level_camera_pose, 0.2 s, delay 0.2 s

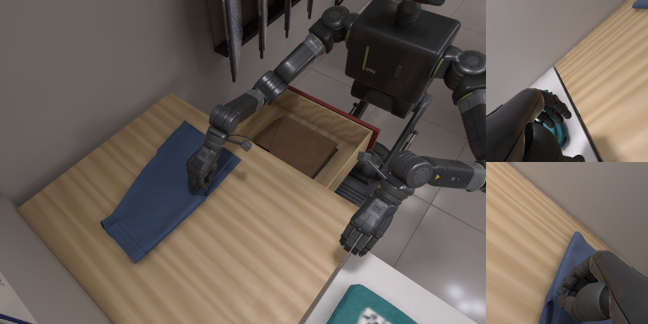R -175 877 544, -11 99 -13, -63 -17 -75, 0, tips 15 44 124, 21 54 126, 4 51 125, -12 51 121, -27 53 109. L 234 821 341, -12 98 -12, 71 17 69, 55, tips 15 -12 124, 21 -81 126, 4 -82 126, -13 -83 122, -28 -85 110. Base. Camera 1110, -5 81 58, 100 6 0
R456719386489599487437483425000t500500500i500500500m500500500r500500500l500500500 L559705335488598488571517569055t500500500i500500500m500500500r500500500l500500500 B500500500

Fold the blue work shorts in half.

R456722386t500503499i500498500l500501500 Li500501500m500501500r500501500
